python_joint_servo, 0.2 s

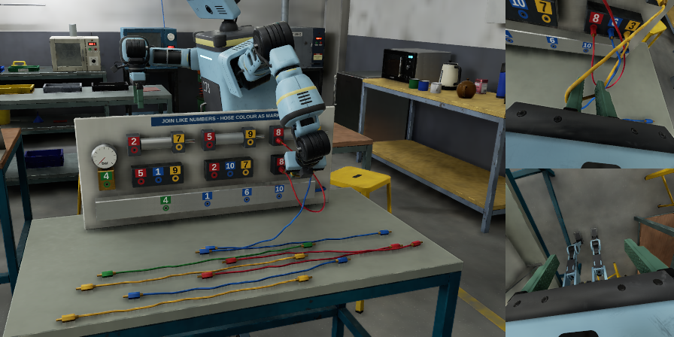R joints 97 35 -79 121 -85 100 -94, 342 -123 327, 0 0 -100, 0 -100 0, 110. L joints -16 118 -80 89 2 78 -14, -31 568 216, -18 -77 -62, -98 20 4, 20. Torso joints 517. Base. Camera 580 1835 671, -33 -89 -30, -94 34 1
right.servo_j([1.688, 0.613, -1.373, 2.104, -1.483, 1.740, -1.644])
right.gripper.move(0.110)
left.servo_j([-0.272, 2.051, -1.398, 1.554, 0.040, 1.369, -0.245])
left.gripper.move(0.020)
torso.move(0.517)
base.move(0.000, 0.000, 0.000)

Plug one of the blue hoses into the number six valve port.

right.servo_j([1.687, 0.599, -1.377, 2.086, -1.485, 1.741, -1.649])
left.servo_j([-0.280, 2.109, -1.359, 1.535, -0.025, 1.393, -0.275])
left.gripper.move(0.021)
